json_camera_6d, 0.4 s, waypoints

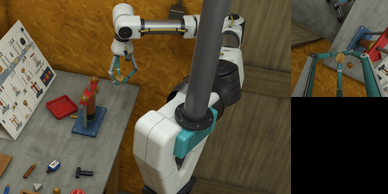R -98 -63 1712, -7 75 66, -97 -20 12, 18, tips 0 -12 199, 13 8 199, -16 10 199. Base. Camera 2078, 8 -75 -66
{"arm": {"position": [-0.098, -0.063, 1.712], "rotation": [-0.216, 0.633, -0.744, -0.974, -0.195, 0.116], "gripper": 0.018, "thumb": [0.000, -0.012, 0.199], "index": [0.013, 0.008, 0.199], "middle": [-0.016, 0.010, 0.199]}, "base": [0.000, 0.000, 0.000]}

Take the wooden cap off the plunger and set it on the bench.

{"arm": {"position": [-0.104, 0.022, 1.789], "rotation": [-0.215, 0.635, -0.742, -0.974, -0.198, 0.112], "gripper": 0.002, "thumb": [0.000, 0.001, 0.194], "index": [-0.011, -0.002, 0.189], "middle": [0.009, -0.002, 0.188]}, "base": [0.000, 0.000, 0.000]}
